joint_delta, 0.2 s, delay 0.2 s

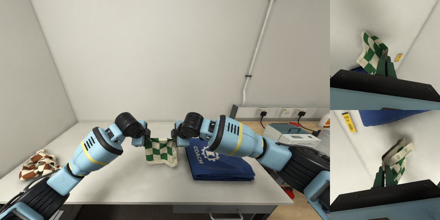R joints 95 25 -78 93 55 -71 -27, 606 -52 1056, 56 24 -79, -82 -2 -58, 5. L joints 74 20 -46 94 40 -88 -45, 613 93 1053, 56 -22 -80, 82 0 57, 4. Torso joints 486. Base. Head 0 25. Camera 147 0 1441, 91 0 -42, 0 -100 0

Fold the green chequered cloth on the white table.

R500500500500500500499499 L500500500501499500501496 B500500500 E500501
